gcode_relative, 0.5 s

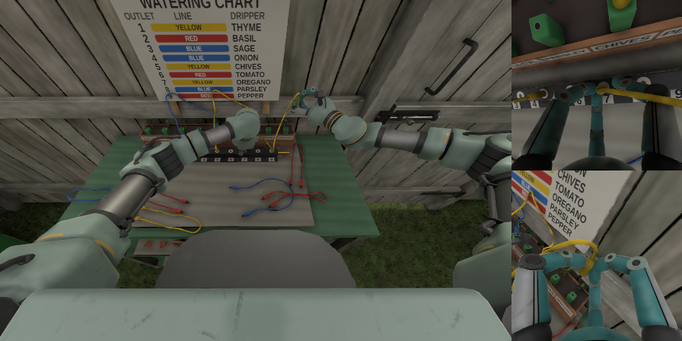R 685 -160 292, 85 52 -3, 52 -85 -1, 7, tips 0 -25 131, 5 -1 132, -5 -1 131. L 652 59 69, 41 15 -90, 34 -94 0, 18, tips 0 35 146, 8 -4 147, -6 -3 146. Base. Head 0 53. Camera 101 -2 631, 60 0 -80, 0 -100 0

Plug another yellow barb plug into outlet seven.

T1 G91 G1 X0.0 Y0.0 Z0.0 A0.0 B0.0 C0.0 S18.0
T2 G91 G1 X0.5 Y0.0 Z4.5 A0.0 B0.0 C0.0 S16.3
